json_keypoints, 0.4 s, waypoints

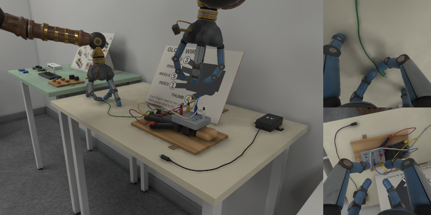R 719 -162 200, -9 10 -99, 83 56 -2, 56, tips 0 -38 179, 42 0 179, 0 37 178, -37 0 179. L 676 380 10, 1 -2 -100, -99 -13 -1, 8, tips 0 14 163, 116 -2 177, 1 -14 164, -128 -1 171. Base. Camera 89 -666 373, 65 69 -33, 73 -69 0
{"right": {"points": [730.6, -173.8, 318.9, 688.0, -183.4, 200.9, 750.9, -141.3, 199.1], "thumb": [0.0, -38.1, 178.7], "index": [41.6, -0.5, 178.6], "middle": [-0.4, 37.2, 178.4], "ring": [-37.1, -0.1, 178.5]}, "left": {"points": [674.9, 383.0, 129.6, 661.8, 378.4, 9.6, 689.9, 382.0, 9.7], "thumb": [0.0, 14.1, 163.5], "index": [115.5, -1.7, 177.2], "middle": [0.6, -13.9, 163.6], "ring": [-128.2, -0.5, 170.5]}, "base": [0.0, 0.0, 0.000]}

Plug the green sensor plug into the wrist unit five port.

{"right": {"points": [734.1, -139.8, 360.6, 674.5, -124.5, 250.6, 745.7, -97.5, 242.5], "index": [38.1, -0.1, 178.3], "middle": [-0.4, 37.6, 178.4], "ring": [-37.5, -0.1, 178.5]}, "left": {"points": [671.7, 408.5, 122.7, 651.3, 405.7, 2.7, 692.8, 410.8, 2.8], "thumb": [0.0, 20.6, 162.5], "index": [148.9, 0.8, 154.3], "middle": [0.6, -20.9, 162.9], "ring": [-147.3, 0.1, 155.5]}}
